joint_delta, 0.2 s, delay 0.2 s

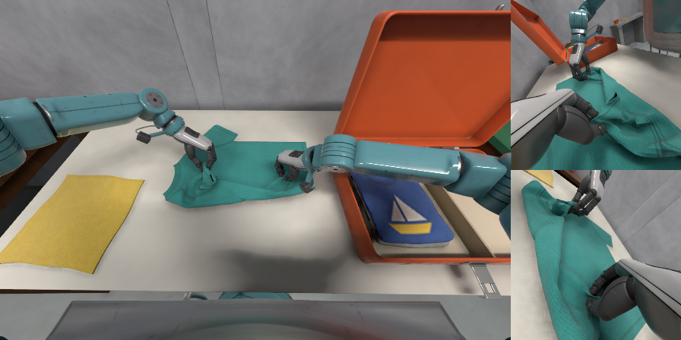R joints 79 45 -90 116 44 -54 44, 486 -99 18, 0 0 -100, 78 62 0, 8, tips 16 39 121, 21 59 123, 4 65 124. L joints 99 39 -108 77 135 -62 -59, 502 168 45, -30 0 -95, -8 100 3, 0, tips 17 -44 123, 21 -58 126, 4 -51 123. Torso joints 227. Base. Head 0 54. Camera 174 0 491, 58 0 -81, 0 -100 0

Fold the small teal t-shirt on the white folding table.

R498507500508497501501492t503526487i500482493m500488497 Lt504464478i497528485m501509495 E499500
